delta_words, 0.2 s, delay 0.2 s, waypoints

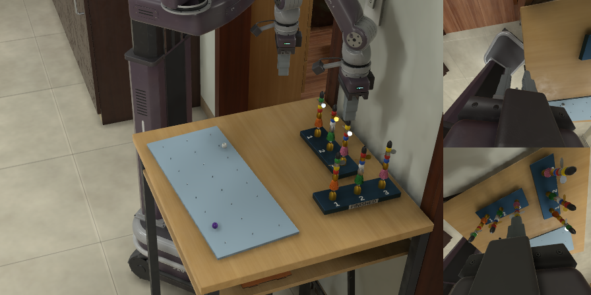R 323 965 1417, 1 100 -1, 12 -1 -99, 0. L 186 1030 1752, 0 100 1, 2 1 -100, 26. Camera 1937, 0 60 80, 100 -1 0

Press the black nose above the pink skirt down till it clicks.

R left 1 down 4 away 1 tipaway 0 L right 1 near 1 ccw 1
